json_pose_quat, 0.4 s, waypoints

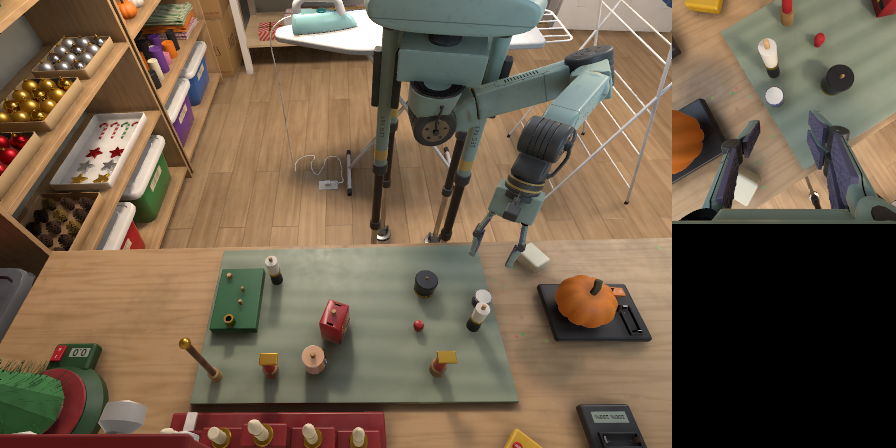R 588 164 980, 38 -11 -92, -32 -95 -2, 60. Camera 1089 -25 1651, -59 -18 -78, -23 97 -4
{"arm": {"position": [0.588, 0.164, 0.980], "rotation": [0.022, 0.966, -0.162, 0.200], "gripper": 0.060}}

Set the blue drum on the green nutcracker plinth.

{"arm": {"position": [0.645, 0.161, 0.960], "rotation": [-0.003, 0.981, 0.011, 0.195], "gripper": 0.053}}
